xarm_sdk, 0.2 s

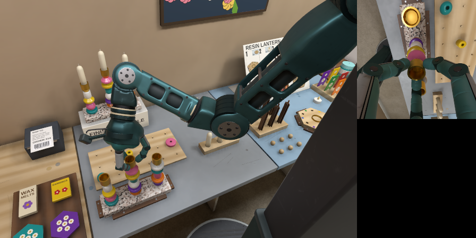R 120 410 200, 1 -1 -100, 96 -27 1, 27, tips 0 -21 153, 19 11 152, -20 11 152. Base. Camera -283 315 730, 73 -7 -68, -7 -100 3
arm.set_servo_cartesian([120.2, 410.4, 199.8, 179.4, 0.3, 74.5])
arm.set_gripper_position(157)
arm.move_thumb(0.0, -21.3, 152.6)
arm.move_index(18.6, 10.7, 152.4)
arm.move_middle(-19.9, 11.5, 152.4)
base.move(0.0, 0.0, 0.0)

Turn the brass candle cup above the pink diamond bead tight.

arm.set_servo_cartesian([120.1, 409.5, 198.7, 179.4, 0.3, 48.0])
arm.set_gripper_position(62)
arm.move_thumb(0.0, -13.4, 148.7)
arm.move_index(8.9, 4.9, 147.6)
arm.move_middle(-9.1, 5.6, 147.6)
